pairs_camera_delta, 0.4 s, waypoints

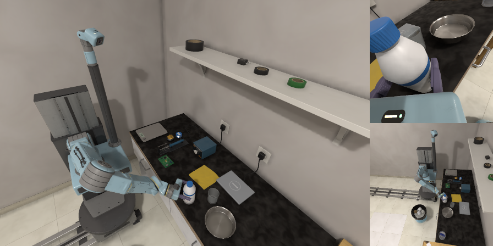R 19 391 909, 94 33 1, -20 57 -79, 72. Camera 919, 2 -81 -59

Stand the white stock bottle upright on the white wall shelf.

position x=+0 y=+0 z=+0 rotation rx=+0.0 ry=-0.2 rz=-0.1 grip=-39
